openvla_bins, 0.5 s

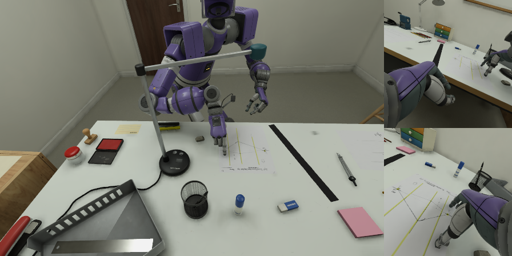R 142 69 790, 25 73 63, -9 67 -74, 62, tips 15 -6 124, 15 99 125, 7 43 74, -10 40 66. L 311 -90 951, -62 76 19, -47 -55 69, 9, tips 15 -29 125, 15 -61 126, 6 -43 74, -10 -40 66. Camera 602, -8 -75 -66

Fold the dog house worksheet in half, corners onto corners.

128 132 132 128 128 128 165 128 128 128 128 128 128 128 128 128 128 128 128 128 128 128 128 128 128 13 128 128 128 128 125 129 128 128 128 128 128 128
